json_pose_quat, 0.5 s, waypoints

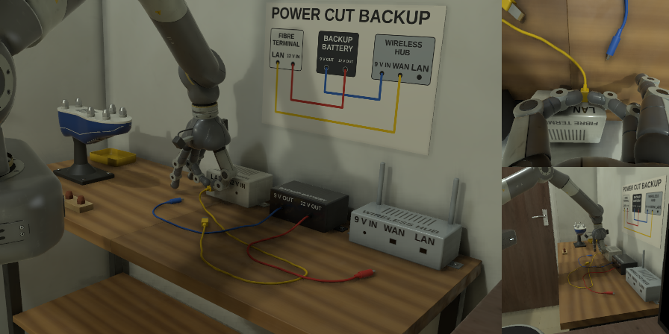R 607 428 35, 11 5 -99, -30 95 1, 6, tips 0 -17 159, 30 95 176, 0 13 161, -30 100 175. Base. Camera 33 -680 437, 51 82 -27, 85 -52 3
{"arm": {"position": [0.607, 0.428, 0.035], "rotation": [0.060, -0.153, 0.986, 0.014], "gripper": 0.006, "thumb": [0.000, -0.017, 0.159], "index": [0.030, 0.095, 0.176], "middle": [0.000, 0.013, 0.161], "ring": [-0.030, 0.100, 0.175]}, "base": [0.000, 0.000, 0.000]}

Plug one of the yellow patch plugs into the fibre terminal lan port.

{"arm": {"position": [0.606, 0.427, 0.036], "rotation": [0.065, -0.154, 0.986, 0.015], "gripper": 0.000, "thumb": [0.000, 0.006, 0.143], "index": [0.030, 0.095, 0.177], "middle": [0.000, -0.022, 0.133], "ring": [-0.030, 0.099, 0.175]}}
